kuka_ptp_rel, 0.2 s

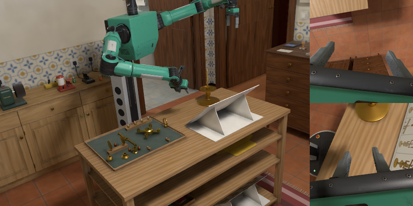R joints 71 56 -95 102 -65 49 -68, 531 -180 183, -7 66 -75, 99 11 1, 45. L joints 107 57 -92 85 -82 104 -101, 623 419 483, 0 0 -100, -77 64 0, 110. Torso joints 753. Base. Camera 1443 -1738 902, -54 74 -40, 83 55 -10

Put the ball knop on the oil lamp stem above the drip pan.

R: PTP_REL {A1 0.99, A2 7.59, A3 -1.89, A4 2.41, A5 0.33, A6 -1.61, A7 -0.23}
L: PTP_REL {A1 0.05, A2 -0.08, A3 0.01, A4 -0.16, A5 0.02, A6 0.08, A7 -0.07}
SET_torso({t1 -1.0})
